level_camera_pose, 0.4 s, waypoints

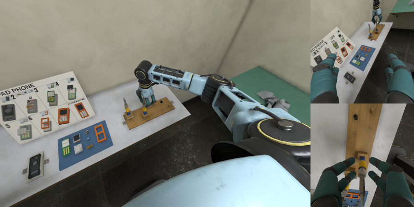R -49 558 442, 0 100 0, 62 0 -78, 30, tips 19 -23 131, 19 23 131, -19 22 131, -19 -23 131. L -449 337 -13, 28 55 79, 83 27 -49, 112, tips 19 66 131, 19 -66 131, -19 -66 131, -19 66 131. Base. Head -28 52. Camera 704, 0 79 61, 100 0 0
R488639360500600500562500422030t500500500i500500500m500500500r500500500 L388584247528555579583527451112t500500500i500500500m500500500r500500500 B500500500 E500500

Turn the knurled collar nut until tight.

R488639360500600500563500422021t500505500i500495500m500495500r500504500
